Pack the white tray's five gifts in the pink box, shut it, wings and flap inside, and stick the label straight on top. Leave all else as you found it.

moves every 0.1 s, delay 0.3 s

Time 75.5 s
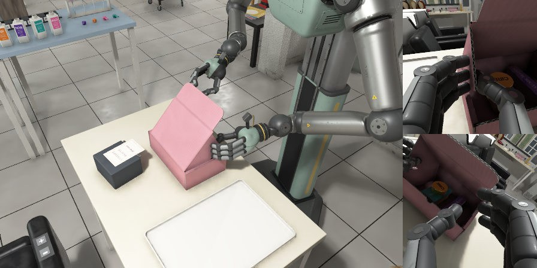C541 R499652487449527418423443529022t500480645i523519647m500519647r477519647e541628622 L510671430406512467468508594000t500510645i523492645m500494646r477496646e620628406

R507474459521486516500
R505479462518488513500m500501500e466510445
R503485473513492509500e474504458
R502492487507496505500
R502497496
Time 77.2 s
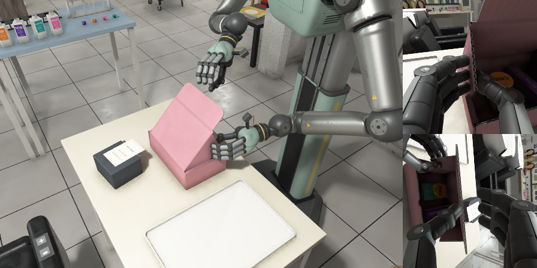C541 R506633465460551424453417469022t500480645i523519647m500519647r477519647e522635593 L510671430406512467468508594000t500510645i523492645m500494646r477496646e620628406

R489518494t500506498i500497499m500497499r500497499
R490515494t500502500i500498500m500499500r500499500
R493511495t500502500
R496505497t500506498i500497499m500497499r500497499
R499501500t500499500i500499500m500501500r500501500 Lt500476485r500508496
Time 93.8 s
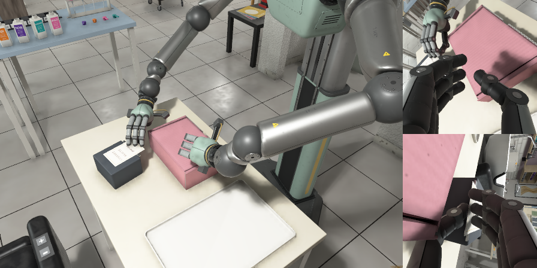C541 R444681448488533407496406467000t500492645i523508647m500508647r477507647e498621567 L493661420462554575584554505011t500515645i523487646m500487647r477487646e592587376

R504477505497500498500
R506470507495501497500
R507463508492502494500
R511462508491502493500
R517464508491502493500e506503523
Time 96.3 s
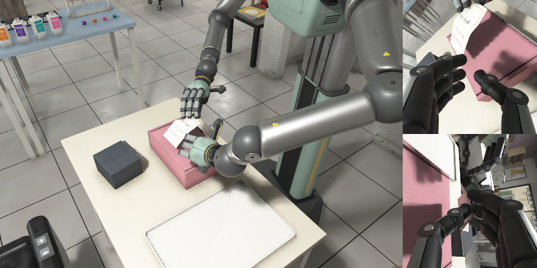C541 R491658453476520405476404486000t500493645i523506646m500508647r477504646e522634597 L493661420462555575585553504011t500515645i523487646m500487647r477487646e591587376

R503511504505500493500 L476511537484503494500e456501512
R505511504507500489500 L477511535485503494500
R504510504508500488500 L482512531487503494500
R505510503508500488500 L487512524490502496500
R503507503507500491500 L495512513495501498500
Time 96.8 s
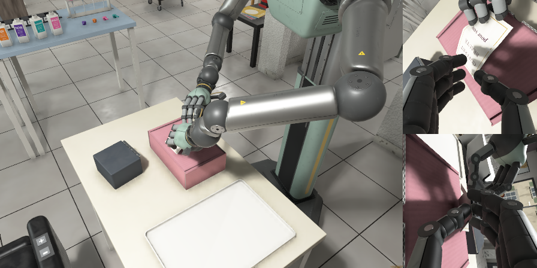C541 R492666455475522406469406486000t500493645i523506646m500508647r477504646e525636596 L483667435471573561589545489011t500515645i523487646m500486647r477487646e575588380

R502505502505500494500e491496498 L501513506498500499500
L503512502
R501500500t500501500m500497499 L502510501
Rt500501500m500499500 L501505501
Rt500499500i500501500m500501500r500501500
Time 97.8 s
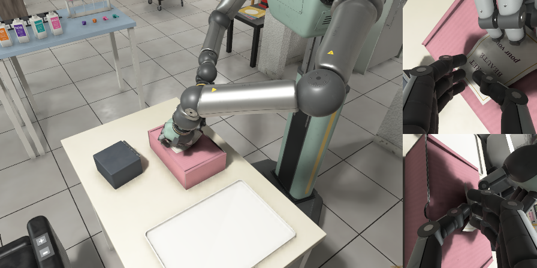C541 R494672456480539410452416475000t500492645i523506646m500508647r477505646e522634596 L477676445477583550591537480008t500513644i523487646m500486647r477487646e562592387

Rt500485500i500512501m500509500r500512501 Lt500506502
Rt500481499i500513500m500511499r500513500
Rt500481499i500510501r500511500 Lt500507503r500499502
Rt500485499i500506500m500506500
Lt500507503r500498502
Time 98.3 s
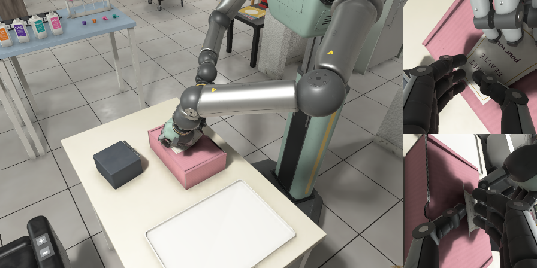C541 R493672456480539410452416475013t500485645i523514646m500515647r477513647e522634596 L477676445477583550591537480009t500513644i523487646m500486647r477487646e562592387

Lt500507503
Rt500497500 Lr500497501
Rt500499500 Lt500507503
Rt500501500 Lt500508503r500497501
Rt500502501 Lr500497501
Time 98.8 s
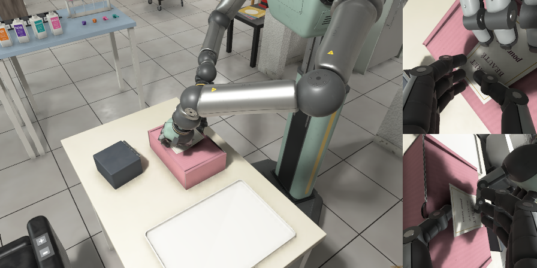C541 R493672456480538410452416475038t500468644i523524646m500523647r477524647e522634596 L477676445477583550591537480010t500514645i523487646m500486647r477488647e562592387

Rt500503501
Rt500503501 Lt500509503
Rt500503501 Lr500499500
Rt500503501 Lt500510503
R501499501499500499500t500503500 Lr500501499
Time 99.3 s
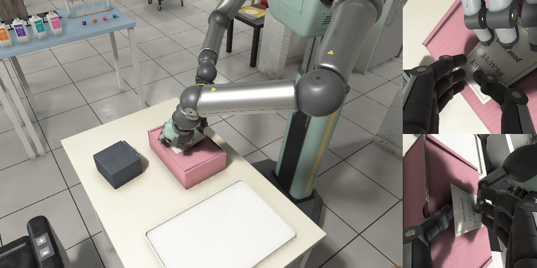C541 R493672456480539410452416475036t500470644i523524646m500524647r477524647e522634596 L477676445477583550591537480009t500514645i523487646m500486647r477486647e562592387

R502499501499501497500t500503500
R503499502499502496500 Lt500510503
R505499504499502494500 Lr500501500
R507499507498503492500 Lt500510503
R509499508498503491500 Lt500510503
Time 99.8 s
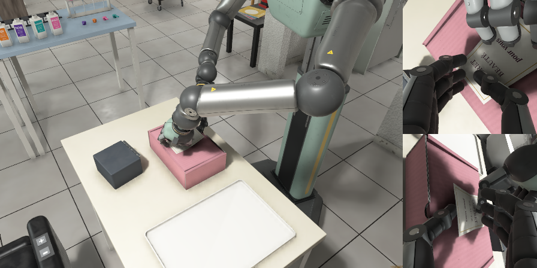C541 R494672456480538410450417476032t500474645i523524646m500524647r477524647e522634596 L477676445477583551591537480010t500514645i523487646m500486647r477486647e561592388

R510499508498503491500 Lt500510503
R507498506499502493500
R502499505500502496500t500499500
hold
R500500500
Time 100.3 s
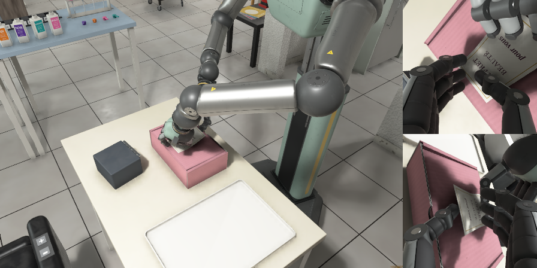C541 R497672458481538410438424481031t500476645i523524646m500524647r477524647e525635598 L477676446478583551591537480012t500516645i523487646m500486647r477486647e561592388

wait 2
Lt500508503
hold
R500500499
hold
R500500499 Lt500507503
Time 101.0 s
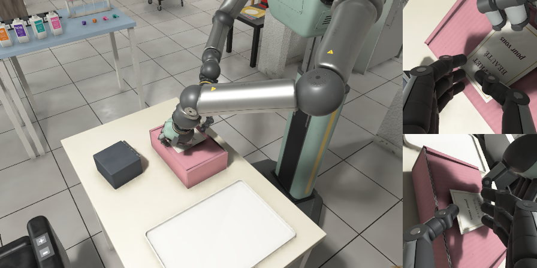C541 R497672460481539410435426482031t500475645i523524646m500524647r477524647e526635599 L477676446478583551591537480012t500516645i523487646m500486647r477487647e561592388

hold
hold
R507495505t500499500 L501498499
R513489512t500496500i500504500m500504500r500504500 L502491501t500507502
R515483524 L509488510
R513479536t500499500i500501500m500501500r500501500 L518488519t500498499
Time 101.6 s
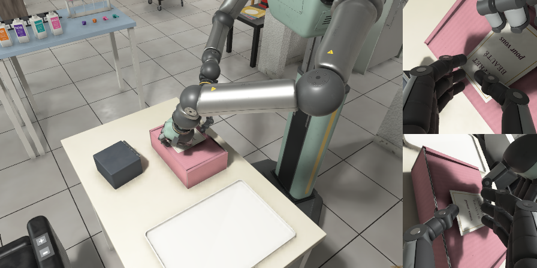C541 R497672459481539410435426482031t500475645i523524646m500524647r477524647e526635599 L478676446478583551591536480011t500515645i523487646m500486647r477487647e561592388

R502481545499500500500t500497500i500502500m500503500r500502500 L524493525t500495498
R489485549t500494500i500505500m500506500r500505500e494467543 L525499528t500494498e510503497
R482488550t500491500i500509500m500509500r500509500 L520506523e506504499
R481489548t500489500i500511500m500511500r500511500 L514511516
R487492537t500488500i500512500m500511500r500512500 L507513508
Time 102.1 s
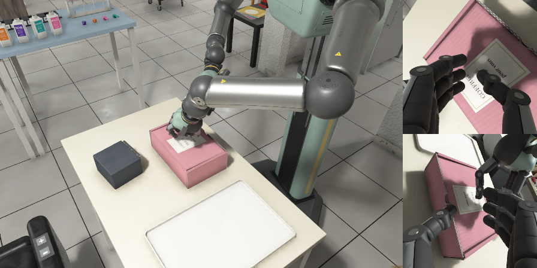C541 R501663476480538410435426483039t500471645i523527646m500527647r477527647e529628615 L485671453477583550591537480014t500518646i523487646m500486647r477487647e566591385

R492493525m500509500 L504513503
R497496512 L502508500
L501504499
L502496498
Rt500499500 L503490495t500502501r500501500
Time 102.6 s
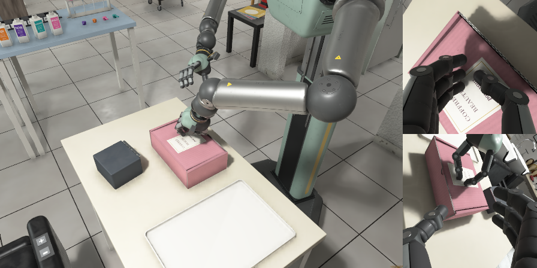C541 R494658497481538410435426483066t500458645i523541647m500541647r477541647e527611632 L490676459477583551591537480010t500514644i523487646m500486647r477486647e568594385

L508490487
L515497481
R502499501 L512507487
L505512495
L501509499
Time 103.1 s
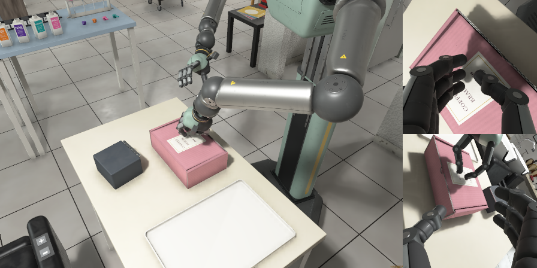C541 R494658497481538410435426483069t500456645i523542646m500543647r477542647e527610633 L492674455478583550591536480011t500515645i523487646m500486647r477487647e570593384

hold
hold
hold
L500496499
L501486498t500502501
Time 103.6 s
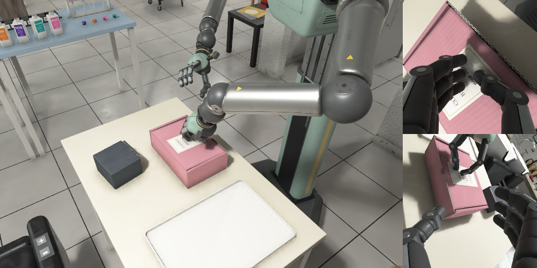C541 R494658497481538410435426483069t500456645i523542646m500543647r477542647e527610633 L495676453477583551591537480010t500514644i523487646m500486647r477487646e574593383

L506474494
L515468487t500502500i500498500m500498500r500498500
L525471477t500505500i500495500m500495500r500495500e528477485
L531477468t500508500i500491500m500492500r500491500
L533481465t500511500i500489500m500490500r500489500
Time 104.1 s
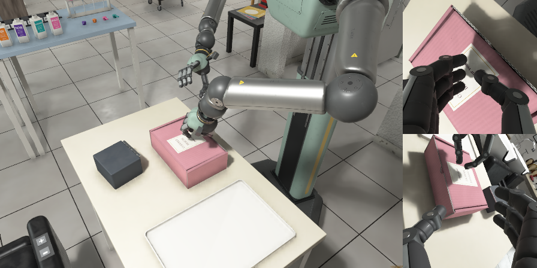C541 R493658497481538410435426483069t500456645i523543646m500543647r477542647e527610633 L496669451477583550591537480011t500515645i523487646m500486647r477487647e575590381

L533482465t500512500i500488500m500488500r500488500
L533482466t500512500i500488500m500488500r500488500
L531482468t500512500i500488500m500488500r500488500
L524486475t500513500i500488500m500488500r500488500
L517491484500500500500t500513500i500488500m500488500r500488500
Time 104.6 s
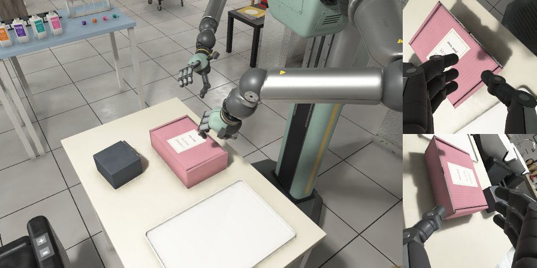C541 R494658497481538410435426483069t500456645i523543646m500543647r477542647e527610633 L512658433477583550591537480035t500527645i523474647m500474647r477474647e595578374

L508496493t500513500i500488500m500488500r500488500
Lt500511500i500490500m500490500r500490500
Li500494500
L500499501
hold
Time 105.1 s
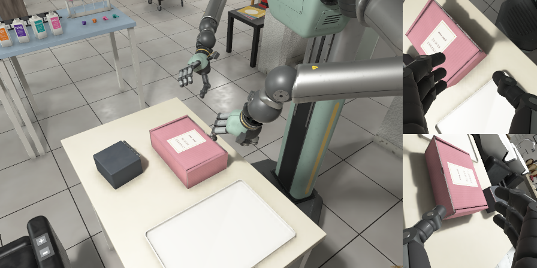C541 R494658497481538410435426483069t500456645i523543646m500543647r477542647e527610633 L522653423477583550591537480066t500542645i523458647m500458647r477458647e609571373

hold
hold
hold
hold
hold
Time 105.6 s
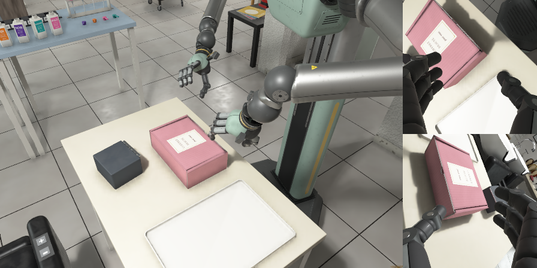C541 R494658497481538410435426483069t500456645i523543646m500543647r477542647e527610633 L521653423477583550591537480079t500549645i523453647m500452647r477452647e609571373

hold
hold
hold
hold
hold
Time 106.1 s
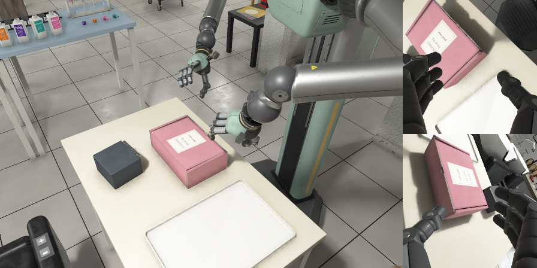C541 R494658497481538410435426483069t500456645i523543646m500543647r477542647e527610633 L521653423477583550591537480079t500549645i523453647m500452647r477452647e609571373

done
